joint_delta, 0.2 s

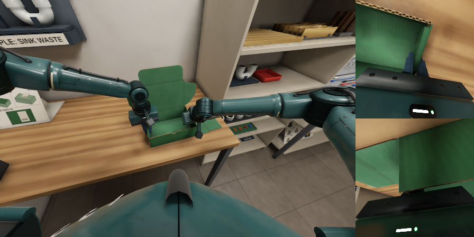R joints 86 29 -106 101 -129 58 -110, 532 -56 20, 51 17 -84, -31 95 1, 3. L joints 107 29 -125 99 102 -62 81, 459 140 33, 0 0 -100, -32 95 0, 10. Torso joints 311. Base. Head 0 45. Camera 107 0 462, 71 0 -70, 1 -100 0

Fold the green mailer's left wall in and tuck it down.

R490500497500482491512497 L480496493489492513501490 T498 B500500500
